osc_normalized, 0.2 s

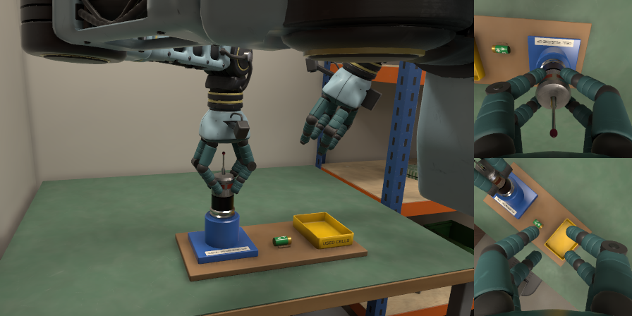R 471 -50 215, 34 23 -91, 56 -83 0, 32, tips 19 -24 131, 19 24 131, -19 24 131, -19 -24 131. L 511 122 138, 0 0 -100, 8 100 0, 15, tips 20 16 130, 19 -16 131, -19 -16 130, -19 17 131. Base. Camera -88 381 358, 87 -41 -26, -42 -91 3

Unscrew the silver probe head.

[0.000, 0.000, 0.000, 0.000, 0.000, 0.000, 0.42, 0.000, 0.000, 0.000, 0.000, 0.000, 0.000, 0.000, 0.000, 0.000, 0.000, 0.000, 0.000, 0.000, 0.003, 0.001, 0.002, 0.001, 0.044, 0.71, 0.003, 0.077, 0.026, 0.000, -0.121, 0.050, 0.000, -0.117, 0.047, 0.000, 0.121, 0.048, 0.000, 0.000, 0.000]
